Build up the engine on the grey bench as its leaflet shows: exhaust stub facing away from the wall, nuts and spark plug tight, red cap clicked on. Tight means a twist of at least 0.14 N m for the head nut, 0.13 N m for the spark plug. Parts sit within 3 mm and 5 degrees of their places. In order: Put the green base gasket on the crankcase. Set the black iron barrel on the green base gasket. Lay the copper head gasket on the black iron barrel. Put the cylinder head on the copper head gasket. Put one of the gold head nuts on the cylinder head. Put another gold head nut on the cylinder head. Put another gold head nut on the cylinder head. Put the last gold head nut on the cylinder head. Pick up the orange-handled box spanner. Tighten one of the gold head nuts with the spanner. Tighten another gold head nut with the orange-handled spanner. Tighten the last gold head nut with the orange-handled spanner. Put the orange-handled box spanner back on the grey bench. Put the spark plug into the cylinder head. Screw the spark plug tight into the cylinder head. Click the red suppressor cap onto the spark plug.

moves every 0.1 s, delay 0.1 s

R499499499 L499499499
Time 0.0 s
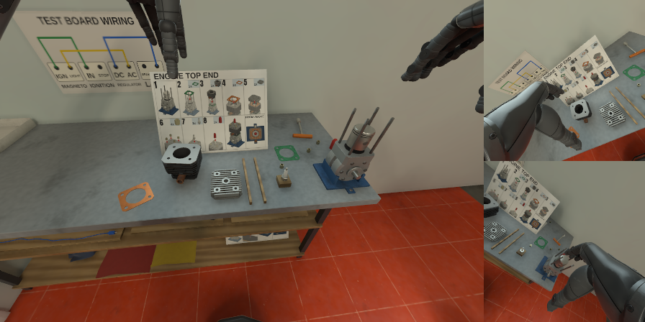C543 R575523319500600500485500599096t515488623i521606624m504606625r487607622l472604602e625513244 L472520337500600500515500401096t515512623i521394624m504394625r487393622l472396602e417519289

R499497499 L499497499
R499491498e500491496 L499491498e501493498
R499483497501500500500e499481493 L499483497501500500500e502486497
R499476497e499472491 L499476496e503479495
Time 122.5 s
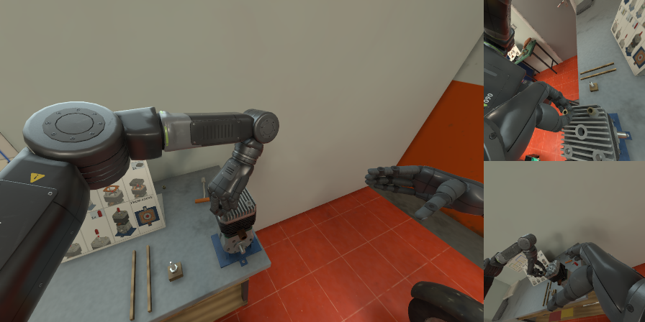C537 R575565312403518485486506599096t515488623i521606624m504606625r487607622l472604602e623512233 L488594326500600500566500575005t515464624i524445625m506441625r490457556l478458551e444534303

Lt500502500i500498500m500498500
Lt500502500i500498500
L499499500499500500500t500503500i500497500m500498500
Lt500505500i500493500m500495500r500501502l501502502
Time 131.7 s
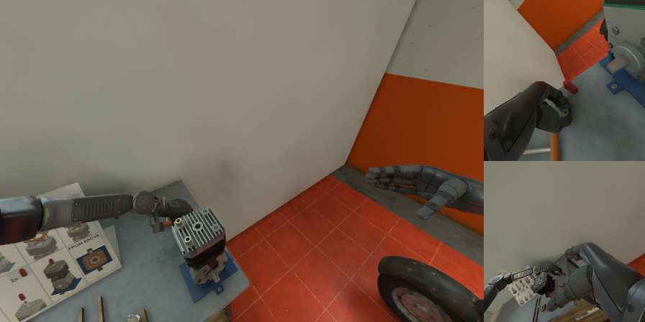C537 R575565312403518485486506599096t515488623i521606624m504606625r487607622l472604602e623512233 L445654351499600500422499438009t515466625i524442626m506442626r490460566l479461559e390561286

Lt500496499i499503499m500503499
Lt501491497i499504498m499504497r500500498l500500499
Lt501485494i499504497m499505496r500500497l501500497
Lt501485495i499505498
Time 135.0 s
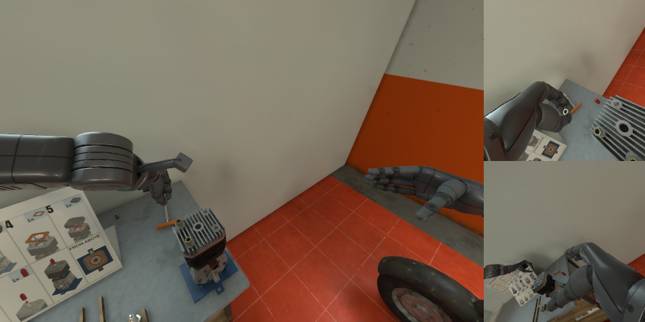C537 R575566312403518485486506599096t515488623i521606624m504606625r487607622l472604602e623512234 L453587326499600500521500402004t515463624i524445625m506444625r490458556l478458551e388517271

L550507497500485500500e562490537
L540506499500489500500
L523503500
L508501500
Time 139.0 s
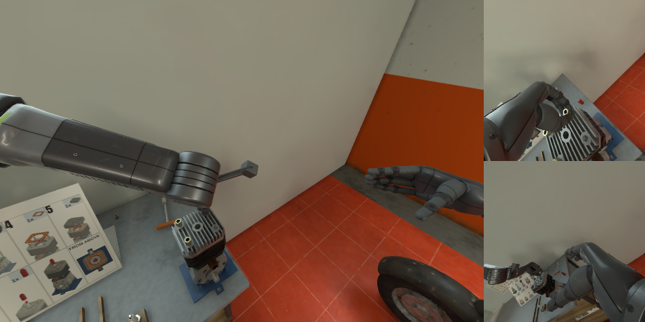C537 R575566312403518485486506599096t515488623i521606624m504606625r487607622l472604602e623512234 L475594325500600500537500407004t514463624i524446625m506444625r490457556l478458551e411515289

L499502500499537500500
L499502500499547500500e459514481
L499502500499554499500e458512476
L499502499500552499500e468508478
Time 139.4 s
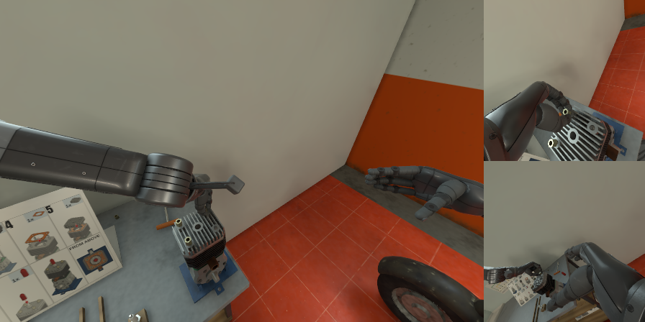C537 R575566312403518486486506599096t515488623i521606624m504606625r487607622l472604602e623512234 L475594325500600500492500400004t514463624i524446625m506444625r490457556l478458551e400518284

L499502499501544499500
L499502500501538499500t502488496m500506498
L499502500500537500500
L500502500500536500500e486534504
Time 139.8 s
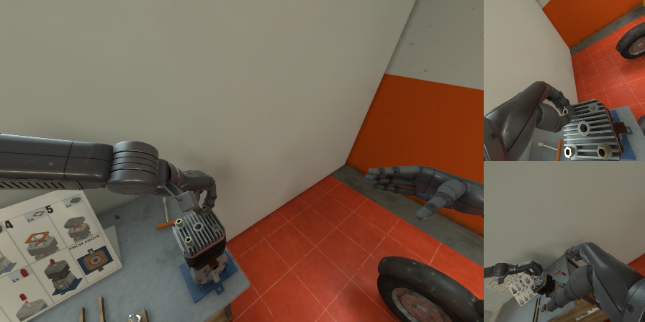C537 R575566312403518486486506599096t515488623i521606624m504606625r487607622l472604602e623512234 L475594325500600500435500424004t514463624i524446625m506444625r490457556l478458551e390521277

L500502500500537499500e485552509
L499502500499538499500e489559512
L499502500499543500500e501562518
L499502500500550500500e513559524
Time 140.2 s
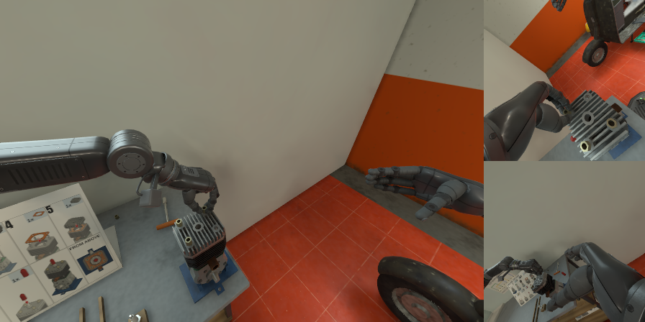C537 R575566312403518486486506599096t515488623i521606624m504606625r487607622l472604602e623512234 L475594325500600500407500463004t515464624i524446625m506445625r490457556l478458551e385537279

L499502500500558500500
L499502500499563500500
L499502500499565500500e545510533
L499502499499565500500e551500532
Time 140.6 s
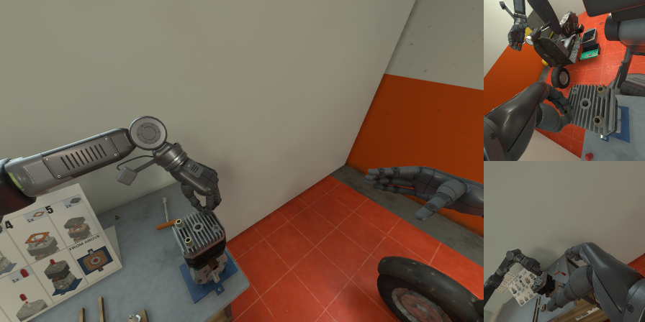C537 R575566312403518486486506599096t515488623i521606624m504606625r487607622l472604602e623512234 L475594325500600501406500535004t516464624i524446625m506445625r490457556l478458551e393554289

L499502499500565500500e553494529
Re500498500 L500502499500565500500e552485523
L500502499500566500500e552468518
L500501499501566501500e549455511
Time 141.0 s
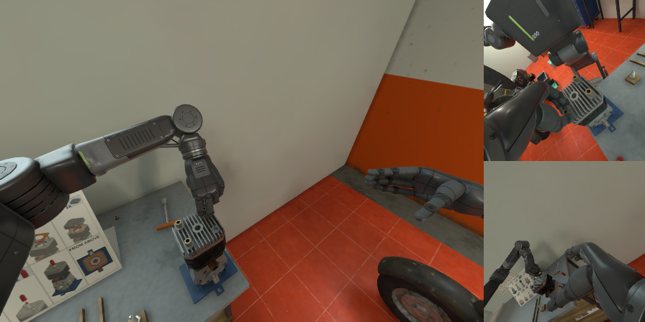C537 R575566312403518485486506599096t515488623i521606624m504606625r487607622l472604602e623512234 L475595325501600500465500594003t516464624i524446625m506445625r490457556l478458551e412552300

L499501499501565501500t499488496i497508497m500503499e544458506
L499502499500565501500e537465501
L499501500499552501500
L499501500499528501500e513488499
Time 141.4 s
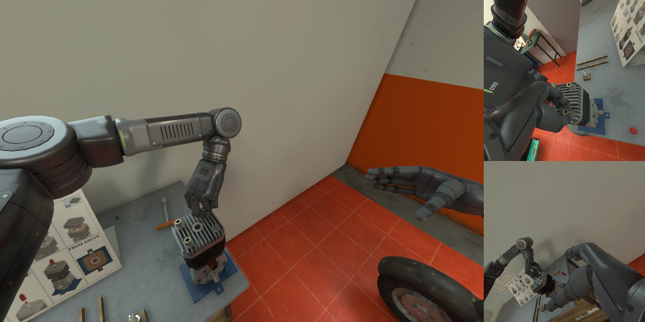C537 R575566312403518485486506599096t515488623i521606624m504606625r487607622l472604602e623512234 L474594325501600501549499587004t516464624i524445625m506445625r490457556l478458551e428536303

L499501499500510500500
hold
hold
L499498500
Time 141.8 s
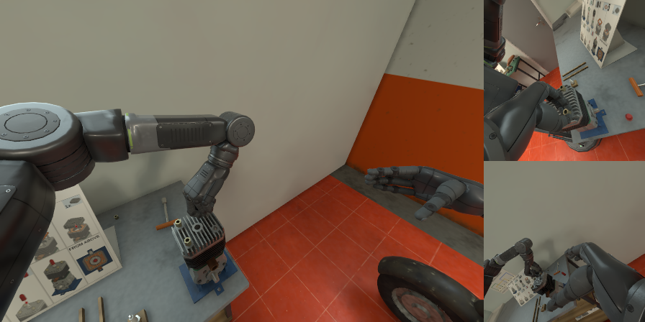C537 R575566312403518485486506599096t515488623i521606624m504606625r487607622l472604602e623512234 L475595325500600500570500572004t515464624i524445625m506445625r490457556l478458551e431533302

L499496500
L499496499
hold
hold
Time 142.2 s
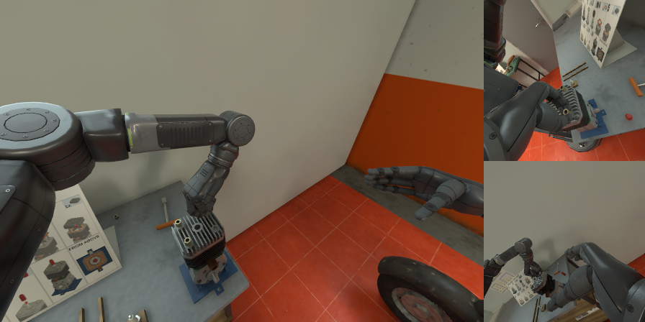C537 R575566312403518485486506599096t515488623i521606624m504606625r487607622l472604602e623512234 L475594325500600500570500572004t515464624i524445626m506445626r490457556l478458551e431533302

hold
L499498499t499491497i499506497
L499499500t500497499i500502499m500501499
Lt500501500i500499500m500499500
L498499500i499499500m500499500
Lt500502500i499498500m500498500
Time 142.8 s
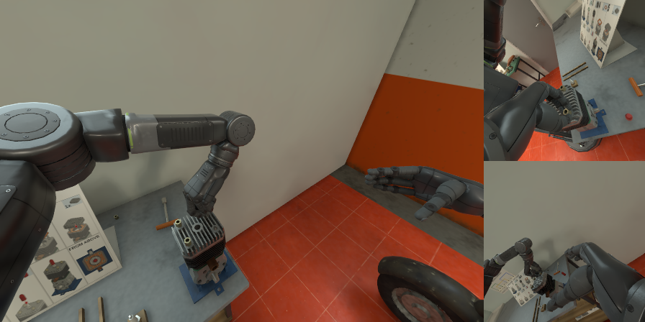C537 R575566312403518485486506599096t515488623i521606624m504606625r487607622l472604602e623512234 L475594325500600500570500572006t515465624i524443626m506444626r490457556l478458551e431533302

Lt500503500i499498500m500497500
Lt500506500i500493500m500492500r500501501l500501501
L499500499i500493499m500492499r500502504
Lt500502500i500495500m500495499l500501504
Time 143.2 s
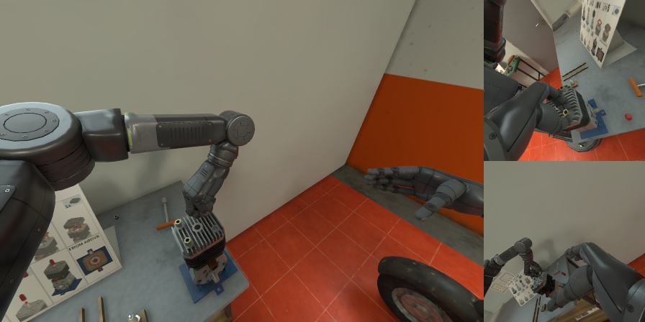C537 R575566312403518485486506599096t515488623i521606624m504606625r487607622l472604602e623512234 L474594325500600500570500572013t515468624i523440626m506440626r490457556l478459551e431533302

Li500499500m500499500r500501507l501501503
L499492499500499499500t500503500i500497500m500498500l501501506
L499478499500498499500r500500504e502483495
L497471493500491500500r500500502l500501504e499476492
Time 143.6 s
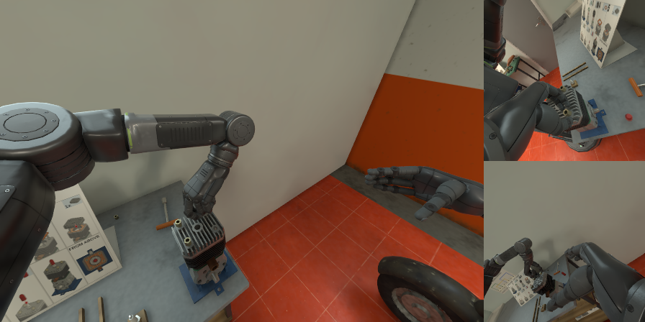C537 R575566312403518485486506599096t515488623i521606624m504606625r487607622l472604602e623512234 L474594325501600500569500572021t515471624i523435625m506435625r490460563l478460555e430533302

L494478484500480500500r500500502l500500502e489480491
L491488478499470500500e478490492
L488494479499465500500e471495491
L486496483499464500500e469496490
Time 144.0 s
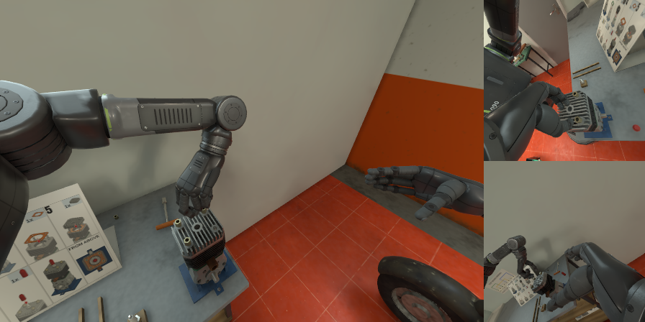C537 R575566312403518485486506599096t515488623i521606624m504606625r487607622l472604602e622512234 L472585319501600500546500589026t515474624i523433625m506433625r490459566l478461559e423525298

L485497486500464499500e467497488
L485497490500465499500e466497486
L485497491499465500500e466498484
L484497493499465500500e466498482
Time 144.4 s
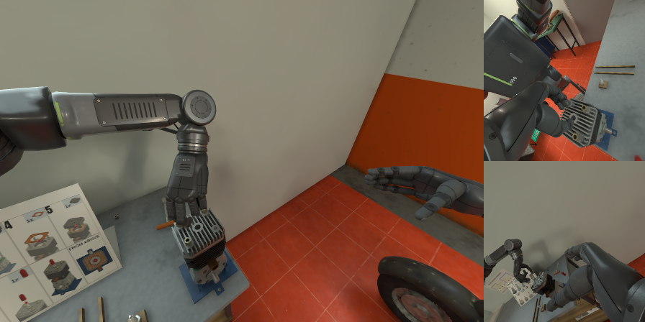C537 R575566312403518485486506599096t515488623i521606624m504606625r487607622l472604602e623512234 L468584315501600501505499600026t515474624i523433625m506433625r490459566l478461559e413524294

L483498494500465500500e465498479
L482499496500465499500e463504478
L482499497500465499500e462509477
L482500499500465499500e464508475
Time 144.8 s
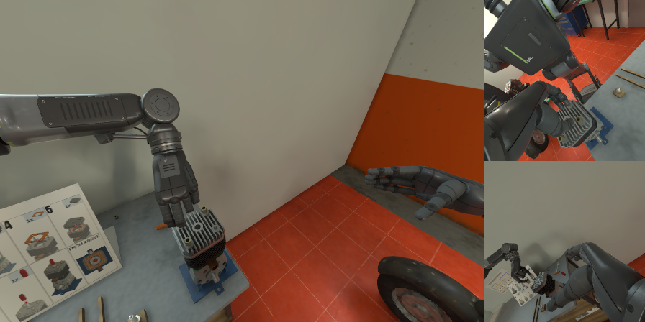C537 R575566312403518485486506599096t515488623i521606624m504606625r487607622l472604602e623512234 L462583312500600501459499591026t515474624i523433625m506433625r490459566l478461559e399523286

L482500500500465500500e466509474
L481501501500465500500e467511472
L481501502500465500500e469510470
L481501502500465499500e473505468
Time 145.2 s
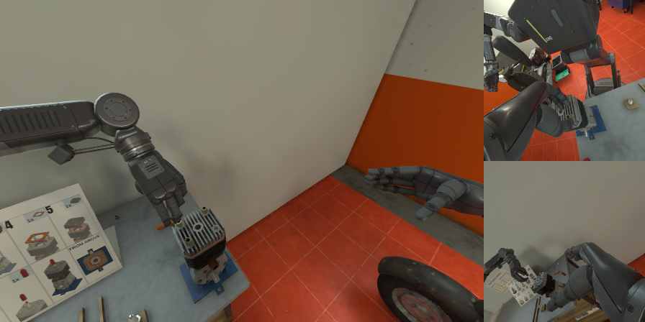C537 R575566312403518486486506599096t515488623i521606624m504606625r487607622l472604602e623512234 L456584313500600501421500562026t515474624i523433625m506433625r490459566l478461559e386528276

L480501503500465499500e476501467
L480502504500465499500e478501466
L480502506500466500500e481501468
L480503506500466500500e484501469
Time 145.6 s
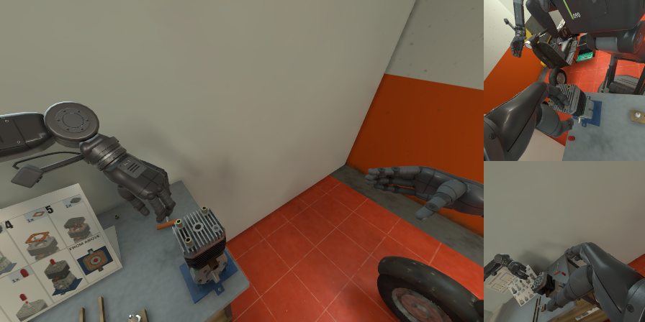C537 R575566312403518485486506599096t515488623i521606624m504606625r487607622l472604602e623512234 L448584314500600500402500519026t515474624i523433625m506433625r490459566l478461559e376529263

L480503507500465500500
L480504508500465500500e486507472
L480505509500465500500
L480505510500465500500e490509479
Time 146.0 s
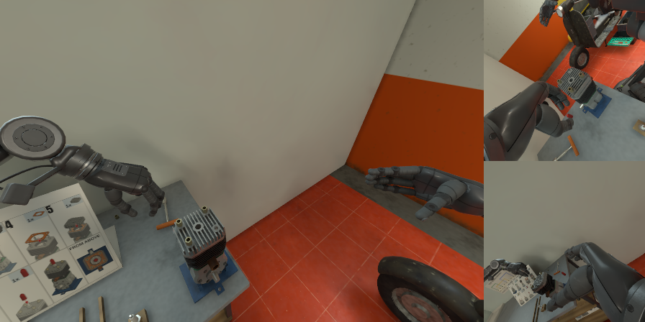C537 R575566312403518485486506599096t515488623i521606624m504606625r487607622l472604602e623512234 L441586317500600500404500472026t515474624i523433625m506433625r490459566l478461559e370530252

L480505510500465500500e491509481
L480506511500466500500e493511486
L480507512500465500500e495507489
L480508512500465500500e497507494
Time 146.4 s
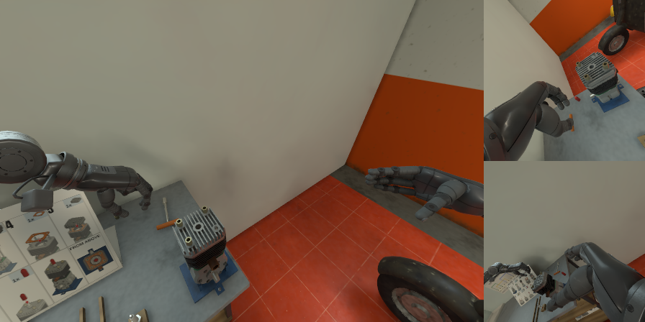C537 R575566312403518485486506599096t515488623i521606624m504606625r487607622l472604602e623512234 L433588321500600500427500431026t515474624i523433625m506433625r490459566l478461559e367534245

L480507513500464500500e498505498
L480509514500465500500
L480510515500465500500
L480511516500465500500
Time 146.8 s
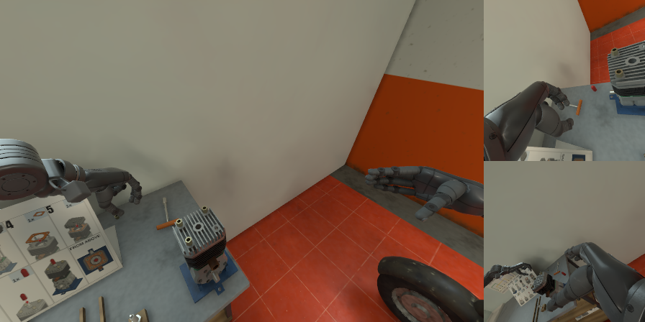C537 R575566312403518486486506599096t515488623i521606624m504606625r487607622l472604602e623512234 L424592326500600500472500404026t515474624i523433625m506433625r490459566l478461559e366536244

L480511517500465500500
L479512518500464500500e509491521
L480513518500465500500
L480514519500465500500
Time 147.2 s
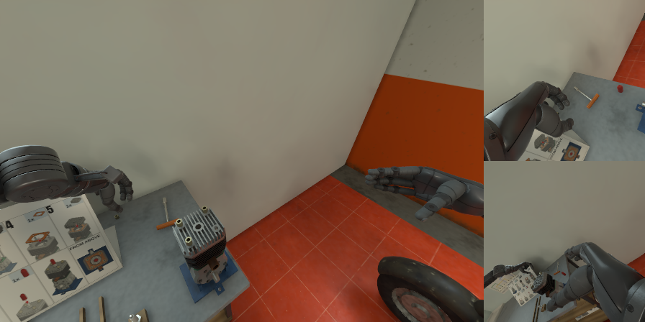C537 R575566312403518486486506599096t515488623i521606624m504606625r487607622l472604602e623512234 L418596332501600500514500401026t515474624i523433625m506433625r490459566l478461559e368534249

L480516520500465500500
L480518522500464501500
L480519523500465501500e521500538
L480521525500465500500e523501538
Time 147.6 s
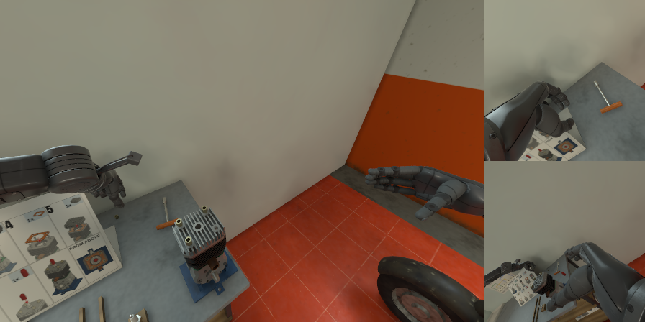C537 R575566312403518486486506599096t515488623i521606624m504606625r487607622l472604602e623512234 L410602339501600500557500418026t515474624i523433625m506433625r490459566l478461559e373533261

L480523526500465500500
L480527528499465500500
L481529530500465500500
L483530530500467500500
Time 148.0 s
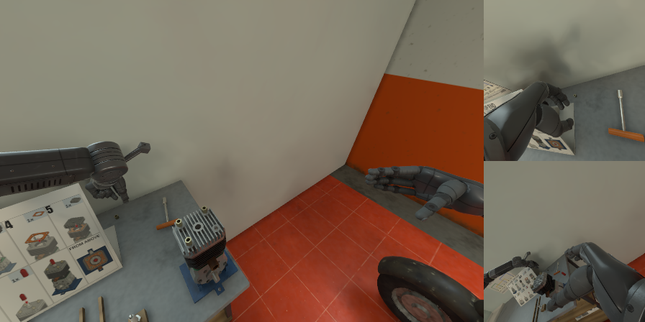C537 R575566312403518486486506599096t515488623i521606624m504606625r487607622l472604602e623512234 L402611349501600500589499454026t515474624i523433625m506433625r490459566l478461559e382536276

L485529528500472500500e532524534
L489522521500480501500
L494511511501490501500
hold
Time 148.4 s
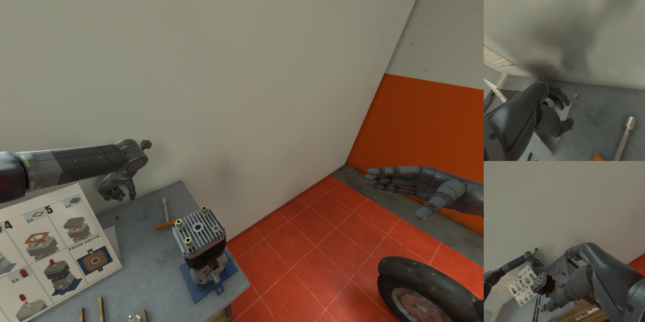C537 R575566312403518486486506599096t515488623i521606624m504606625r487607622l472604602e623512234 L397623360501600499600499490026t515474624i523433625m506433625r490459566l478461559e394545289

hold
hold
hold
hold
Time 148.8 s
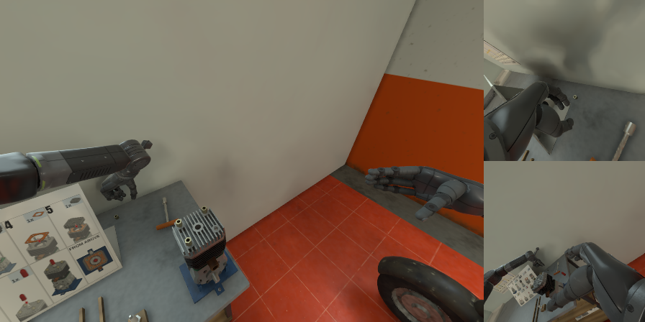C537 R575566312403518485486506599096t515488623i521606624m504606625r487607622l472604602e623512234 L396623361500600500600500493026t515474624i523433625m506433625r490459566l478461559e395546290

L488507500
L477515501
L469522501
L467523502500499500500
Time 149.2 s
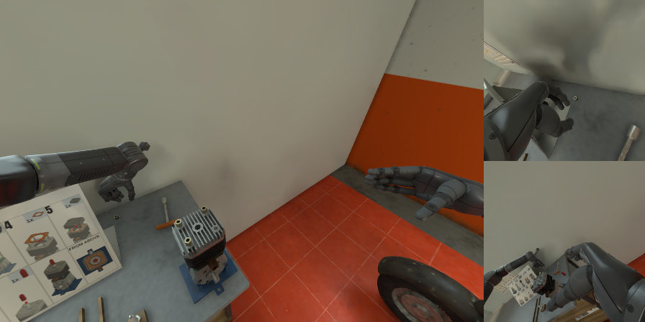C537 R575566312403518485486506599096t515488623i521606624m504606625r487607622l472604602e623512234 L392626361500600500600500493026t515474624i523433625m506433625r490459566l478461559e394548289

L466523502
L467523502e500514500
L469522501e500514500
L473519501
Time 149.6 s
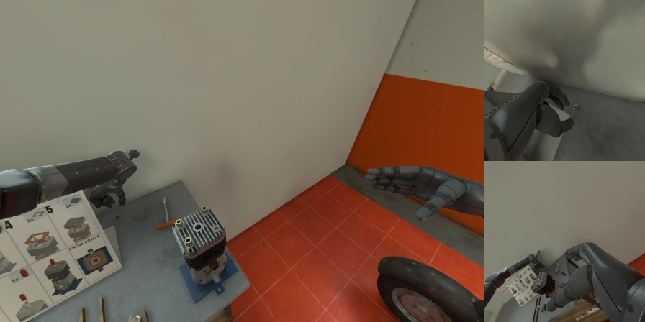C537 R575566312403518485486506599096t515488623i521606624m504606625r487607622l472604602e623512234 L380635362500600500600500494026t515474624i523433625m506433625r490459566l478461559e394554289

L482512500
hold
hold
hold
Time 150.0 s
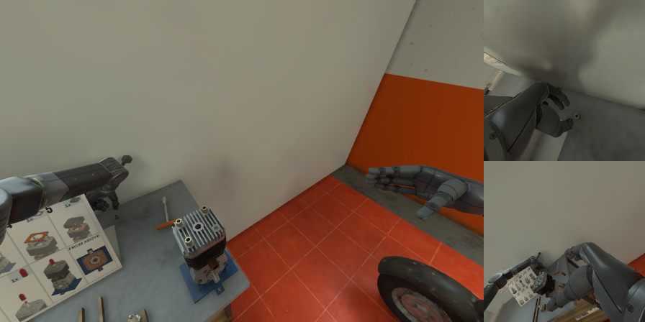C537 R575565312403518486486506599096t515488623i521606624m504606625r487607622l472604602e623512234 L373640362500600500600500494026t515474624i523433625m506433625r490459566l478461559e394558289

hold
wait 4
L500509499
L500518499500499500500
L500527499
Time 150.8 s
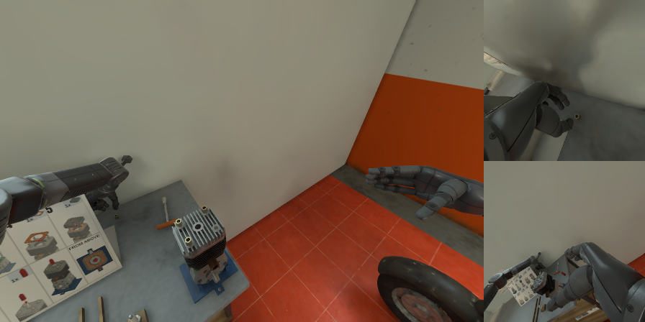C537 R575565312403518485486506599096t515488623i521606624m504606625r487607622l472604602e623512234 L373642362500600500600500494026t515474624i523433625m506433625r490459566l478461559e394560290

L500526500
L500524499
L500518499
L500510499
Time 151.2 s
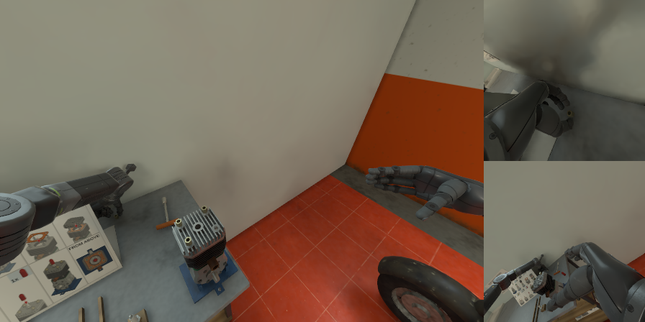C537 R575565312403518485486506599096t515488623i521606624m504606625r487607622l472604602e623512234 L373651362500600500600500495026t515474624i523433625m506433625r490459566l478461559e397566291

hold
hold
hold
Lt500495500i500504500m500505500
hold
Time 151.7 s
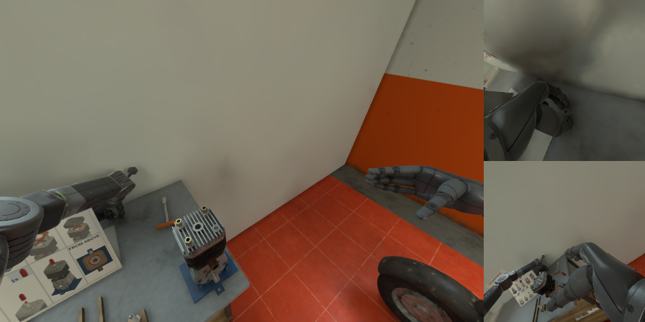C537 R575565312403518485486506599096t515488623i521606624m504606625r487607622l472604602e623512234 L373654362500600500600500495026t515473624i523433625m506433625r490459566l478461559e398568291

Li500504500
Lt500496500i500504500m500505500
Lt500496500i500504500
Lt500496500i500504500m500505500
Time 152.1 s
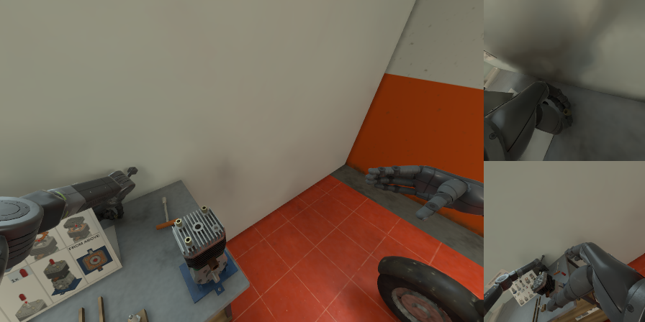C537 R575565312403518485486506599096t515488623i521606624m504606625r487607622l472604602e623512234 L373654362500600500600500495014t515468624i524438625m506439625r490459566l478461559e398568291

Lt500496500i500504500m500505500
Lt500496500i500504500m500505500
Lt500499500i500501500m501500500
Lt500495498i499502499m500501498r500500499
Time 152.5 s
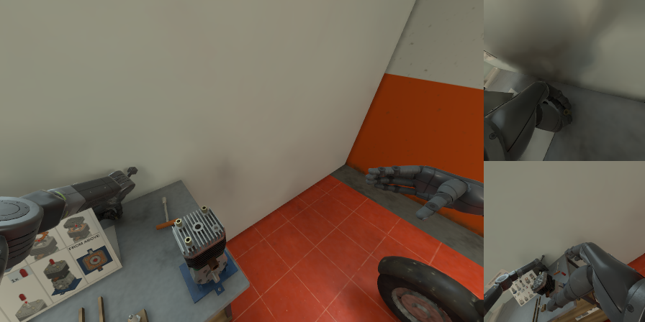C537 R575565312403518485486506599096t515488623i521606624m504606625r487607622l472604602e623512234 L373654362500600500600500495008t515465625i524442626m506444626r490459566l478461559e398568291

Lt501490496i499504498m500504497r500500497l501500497
Lt501487495i499506498m499506497
L499498499r500500497
L499493499t501489497m500505498r500500497l501499498
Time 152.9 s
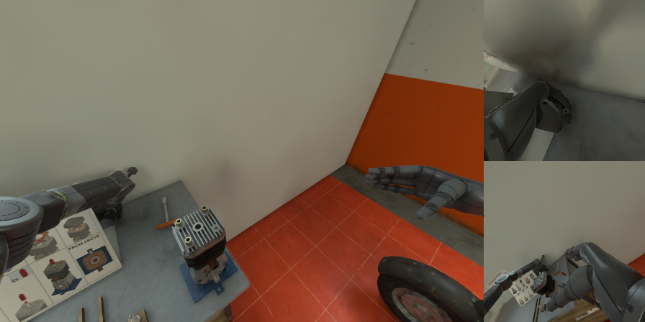C537 R575565312403518485486506599096t515488623i521606624m504606625r487607622l472604602e623512234 L373654362500600500600500495005t515463623i524442625m506444625r490460563l479461557e398568291

L499488500l501499498
L499485500r500500497l500500498
L499483499r500500497l500500498
L499479499
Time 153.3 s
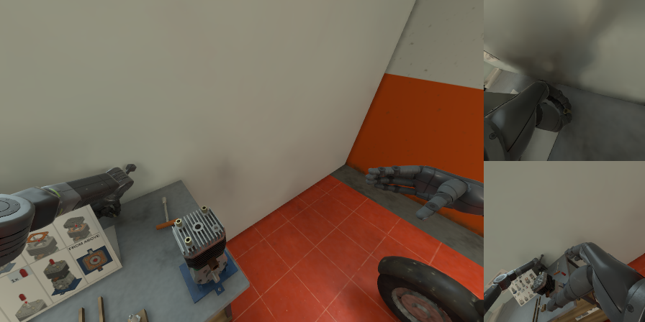C537 R575565312403518485486506599096t515488623i521606624m504606625r487607622l472604602e623512234 L373649362500600500600500495004t516462624i524442625m506444625r490460560l479460554e396564290

L499481500r500499497l500499498
L499489499
hold
Lr500499499l500499499
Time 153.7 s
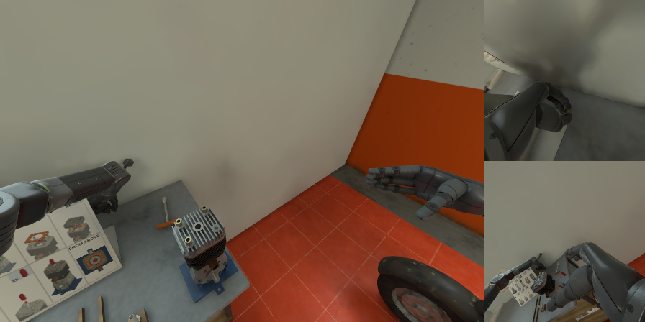C537 R575565312403518485486506599096t515488623i521606624m504606625r487607622l472604602e623512234 L373644362500600500600500495004t516462624i524442625m506444625r490459557l478459552e394561289

hold
L501497500
L505487499r499499499
L511474499
L523467498
L536467497
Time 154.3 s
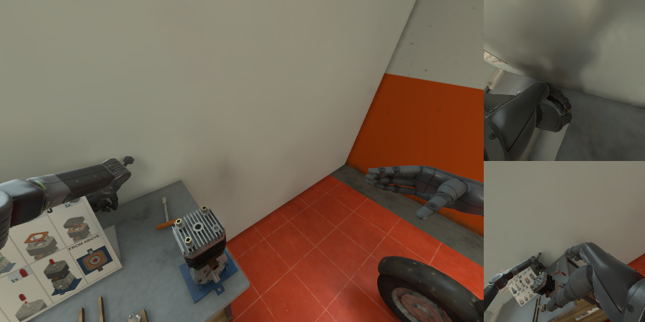C537 R575565312403518485486506599096t515488623i521606624m504606625r487607622l472604602e623512234 L376638362500600500600500495004t516462624i524442625m506444625r490457556l478458551e393556288

L544469496500501500500
L544468496
L538463496500502499500
L531456495499504499500
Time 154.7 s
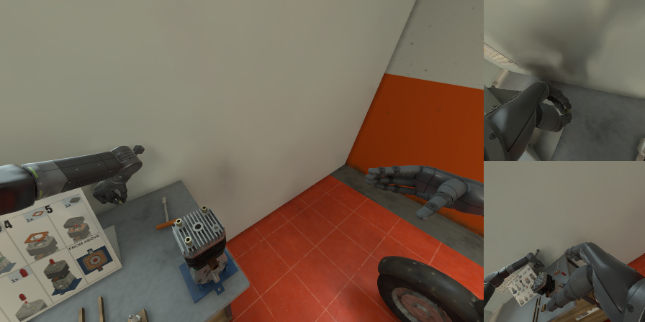C537 R575565312403518485486506599096t515488623i521606624m504606625r487607622l472604602e623512234 L390627361500600501600500494004t516462624i524442625m506444625r489457556l478458551e393550289

L523449492499507499500e496469492
L520446490500509500500e495467490
L521445487500510500500e494467487
L524448485499511500500
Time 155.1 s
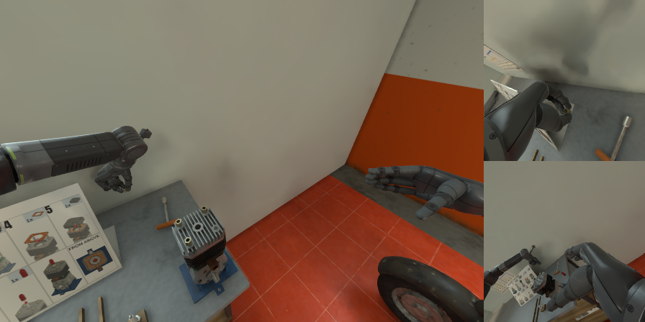C537 R575566312403518485486506599096t515488623i521606624m504606625r487607622l472604602e623512234 L402606358500600501599500484004t516462624i524442625m506444625r489457556l478458551e391537285

L529450483499512500500
L533454481500513499500
L537459479500515499500
L539463477500516500500e502477490
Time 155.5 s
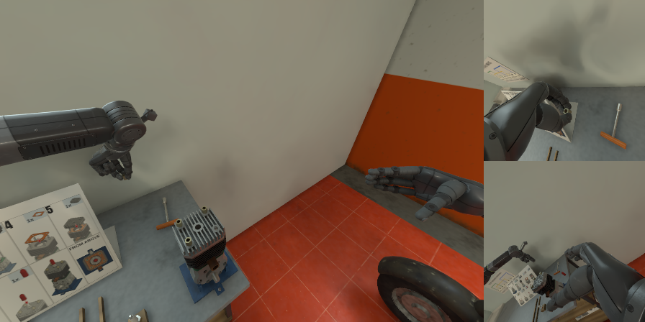C537 R575566312403518485486506599096t515488623i521606624m504606625r487607622l472604602e623512234 L412589352500600500595500470004t516462624i524442625m506444625r489457556l478458551e390529281

L543468475499517500500e505478493
L545472474499517500500e507480495
L547477474499518499500e508484498
L549483473499518500500e510485500
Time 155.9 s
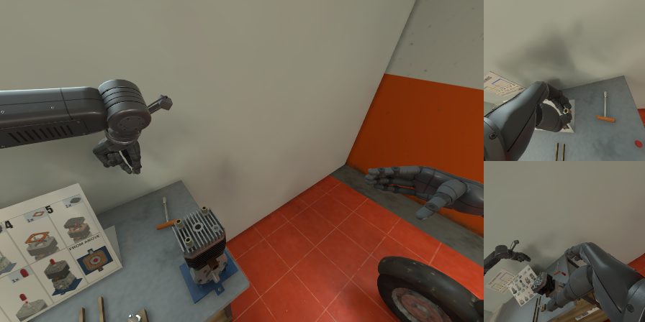C537 R575566312403518485486506599096t515488623i521606624m504606625r487607622l472604602e623512234 L429576343500600500586500450004t516462624i524442625m506444625r489457556l478458551e391521278

L550489472500519500500e513487503
L552493471500519499500e515489505
L551499471500519499500e517491508
L550504471499519499500e520493511
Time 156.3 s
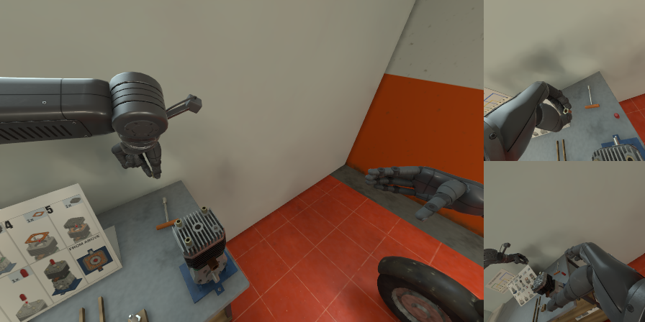C537 R575566312403518485486506599096t515488623i521606624m504606625r487607622l472604602e623512234 L449571332500600501571501430004t516462624i524442625m506444625r489457556l478458551e396516279

L549510472499520500500e522495513
L549517473499520499500e525499516
L546525475500519499500
L541530477500518499500
